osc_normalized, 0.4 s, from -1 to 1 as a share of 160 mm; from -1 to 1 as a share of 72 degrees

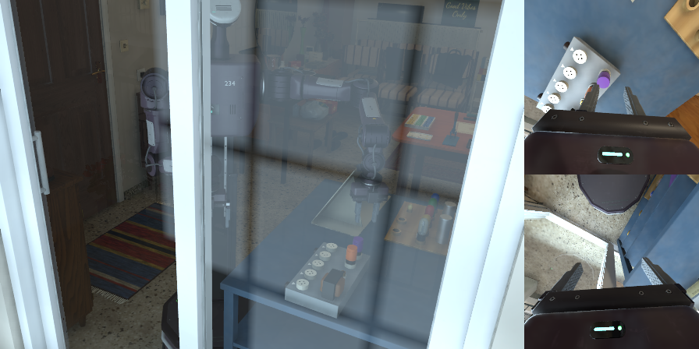R 373 -43 127, 0 0 -100, 0 100 0, 110. L 467 465 186, 0 1 -100, 2 100 1, 45. Base. Camera 1848 -60 961, -91 12 -40, 11 99 3

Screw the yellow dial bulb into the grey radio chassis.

[-0.001, 0.002, 0.001, 0.000, 0.000, 0.000, -1.00, -0.443, 0.393, -0.078, -0.001, -0.003, 0.095, 0.31, 0.000, 0.000, 0.000]
